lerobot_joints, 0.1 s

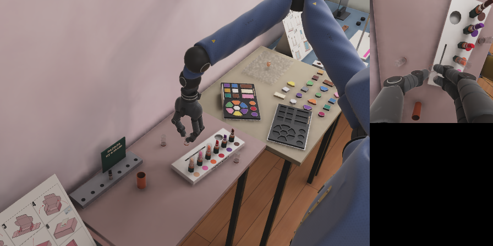R joints 121 34 -125 113 -64 18 -15, 706 -179 120, -2 2 -100, -100 -1 2, 8, tips 0 -16 175, 15 14 178, -15 15 178. Torso joints 623. Camera 105 819 1211, 39 -64 -66, -83 -56 4
{"j1.pos": 121.2, "j2.pos": 34.1, "j3.pos": -125.3, "j4.pos": 113.3, "j5.pos": -64.0, "j6.pos": 18.0, "j7.pos": -15.4, "grip.pos": 6, "thumb_x.pos": 0.0, "thumb_y.pos": -16.3, "thumb_z.pos": 175.5, "index_x.pos": 15.2, "index_y.pos": 13.7, "index_z.pos": 177.9, "middle_x.pos": -15.2, "middle_y.pos": 15.5, "middle_z.pos": 177.8, "t1.pos": 623.2}

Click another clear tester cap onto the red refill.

{"j1.pos": 124.7, "j2.pos": 38.0, "j3.pos": -126.3, "j4.pos": 118.7, "j5.pos": -65.1, "j6.pos": 18.8, "j7.pos": -19.6, "grip.pos": 0, "thumb_x.pos": 0.0, "thumb_y.pos": 6.3, "thumb_z.pos": 164.0, "index_x.pos": 15.2, "index_y.pos": -6.9, "index_z.pos": 168.3, "middle_x.pos": -15.2, "middle_y.pos": -5.4, "middle_z.pos": 168.8, "t1.pos": 623.4}
